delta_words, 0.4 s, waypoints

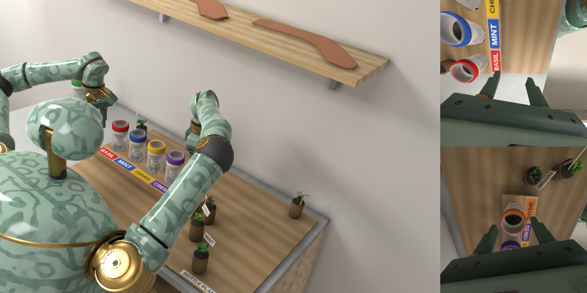R 43 767 1121, 2 100 0, -35 1 -94, 69. L -307 748 1236, 0 100 0, -74 0 -67, 54. Base. Camera 929, 8 52 85, 99 -15 0

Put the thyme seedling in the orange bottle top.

R right 11 up 17 near 19 tipnear 1 ccw 44 close 3 L right 0 B500500500
